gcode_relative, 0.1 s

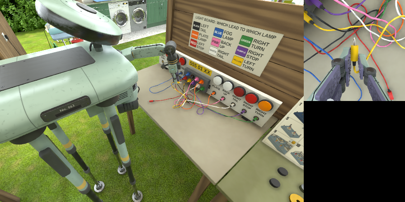R 652 61 950, 17 -16 -97, -77 -64 -3, 13. Base. Camera 6 -545 1559, 43 60 -68, 81 -59 -1

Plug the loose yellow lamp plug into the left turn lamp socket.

G91 G1 X6.4 Y23.8 Z-0.1 A-0.1 B0.0 C3.8 S0.0
